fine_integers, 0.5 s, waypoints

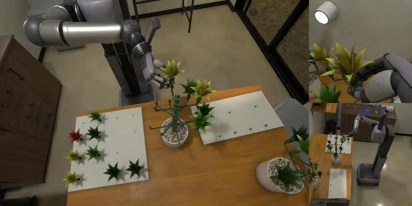R 531 243 399, 33 77 -55, 92 -40 -1, 7, tips 13 27 104, 20 47 105, 6 48 105, -8 36 47. Base. Camera 823 184 807, -48 -1 -88, 14 99 -9
53139,24259,39864,-19961,-12984,-10630,743,1256,2740,10394,2021,4668,10522,556,4818,10506,-819,3586,4725,0,0,0

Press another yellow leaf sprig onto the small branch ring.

53163,24433,39424,-19954,-12982,-10633,0,1341,3705,10104,1852,4232,10350,461,4394,10345,-817,3547,4719,-2,18,1
